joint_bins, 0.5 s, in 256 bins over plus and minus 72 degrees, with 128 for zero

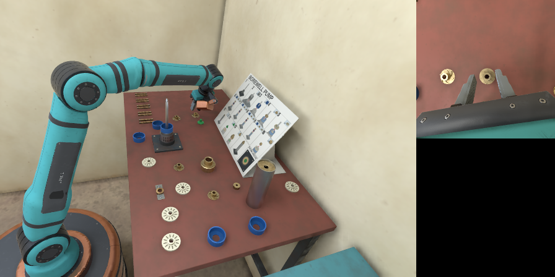R joints -41 19 83 26 77 90, 599 591 55, -24 35 -91, 82 58 0, 40. Camera 559 -475 624, 9 81 -58, 99 -4 11

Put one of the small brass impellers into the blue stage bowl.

128 129 131 128 125 126 93
